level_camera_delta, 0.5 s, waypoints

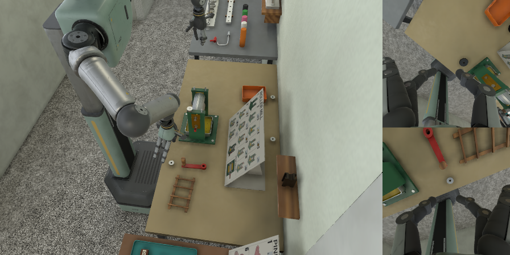R -150 1116 787, -1 100 0, -48 0 -88, 39, tips 0 -29 144, 23 103 129, 0 28 146, -23 100 131. L 2 953 1370, 0 100 -1, 50 0 -87, 38, tips 0 29 145, 23 -100 131, 0 -27 147, -23 -103 129. Base. Camera 1277, -4 78 62, 100 5 0

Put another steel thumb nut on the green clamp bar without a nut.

R492609488500492499499t500500500i500500500m500500500r500503497 L500500500500500500499t500500500i500497497m500500500r500499500 B500500500
